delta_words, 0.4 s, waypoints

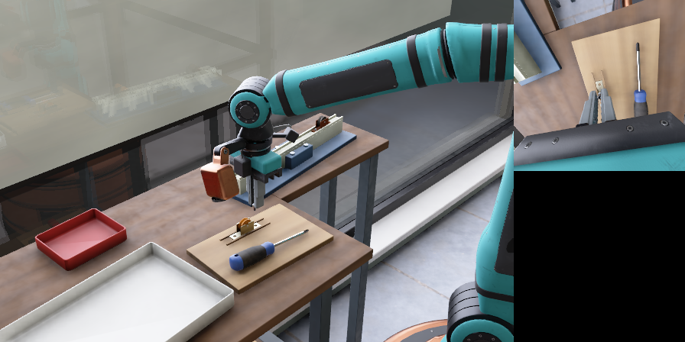R -11 738 1148, 0 100 0, 66 0 -75, 8. Camera 817, -1 50 86, 100 1 0

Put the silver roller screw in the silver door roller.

R down 8 tipaway 0 close 8
